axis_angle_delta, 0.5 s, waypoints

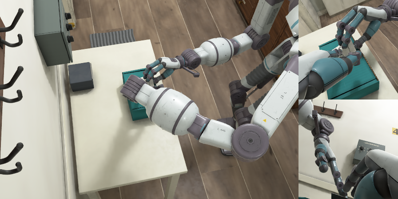R 642 96 133, 78 49 -40, 43 4 90, 18, tips 22 38 153, 30 77 155, 6 77 155. L 671 242 137, -22 22 -95, -19 95 26, 57, tips 88 -108 106, 47 -178 118, 7 -194 121. Base. Camera 713 953 1331, -4 -53 -85, -100 6 1

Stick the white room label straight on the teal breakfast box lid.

right position: -0.2 -0.2 0.0; rotation: 0.39 0.90 -0.18 0.1; gripper: 1.8; thumb: -0.1 0.1 0.1; index: 0.0 -0.1 0.0; middle: 0.0 0.0 0.0
left position: 0.0 0.0 -0.1; thumb: -0.1 -0.1 0.0; index: 0.0 -0.3 -0.4; middle: 0.0 0.0 0.0
base: 0.0 0.0 0.0
